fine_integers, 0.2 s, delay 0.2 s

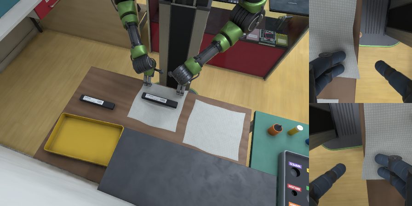R 159 -110 18, -4 0 -100, 100 -5 -4, 46, tips 0 -32 146, 12 30 146, -12 34 146. L 168 82 18, -5 1 -100, -100 5 5, 45, tips 0 31 145, 12 -31 146, -12 -32 147. Base. Camera 763 120 902, -45 -16 -88, -29 96 -2
15909,-10985,1822,-22562,-21413,474,4624,0,-3151,14571,1152,3010,14625,-1152,3356,14641,16845,8223,1843,21438,-22550,-575,4550,0,3122,14549,1151,-3058,14638,-1152,-3219,14651,0,0,0

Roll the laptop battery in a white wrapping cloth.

14736,-10978,1697,-22533,-21378,511,4543,0,-3183,14570,1151,3041,14624,-1151,3129,14640,15567,8337,1731,21411,-22522,-607,4550,0,3152,14547,1152,-3061,14608,-1152,-3129,14658,6,0,0
